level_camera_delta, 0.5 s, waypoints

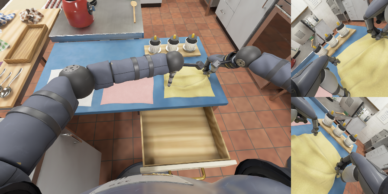R 312 525 470, 0 100 1, -26 -1 97, 0, tips 17 50 121, 24 55 125, 7 49 123, -10 43 56, -22 42 51. L 120 531 460, 0 100 2, -9 2 -100, 92, tips 15 7 124, 24 -101 126, 6 -100 125, -10 -40 66, -22 -39 59. Base. Head -5 58. Camera 1429, 0 85 53, 100 0 0

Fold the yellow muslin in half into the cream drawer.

R500500500502500500500t501515492i496487494m499493496r500500500l501500500 L500503500499501500501t500500500i501499500m500500500r500500500l500500500 B500500500
